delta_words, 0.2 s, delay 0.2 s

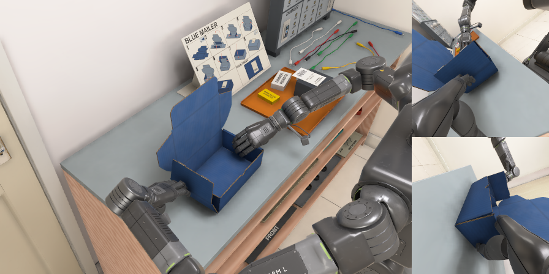R 136 930 896, -52 83 18, -65 -25 -72, 5, tips 13 47 123, 21 64 124, 4 68 124, -13 72 122, -27 77 109. L -102 893 609, 3 100 4, -61 5 -79, 96, tips 16 32 111, 21 -127 109, 4 -126 110, -12 -128 107, -30 -123 86. Base. Camera 952, 0 69 72, 100 0 0

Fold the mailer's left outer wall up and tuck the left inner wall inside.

R left 1 down 10 away 1 tipaway 1 tipleft 1 close 5t507531482i499492497m500496499r500495499l499496500 L right 13 up 1 away 19 tipaway 6 tipright 4t500489506i500521514m500518514r500522514l502518516 B500500500
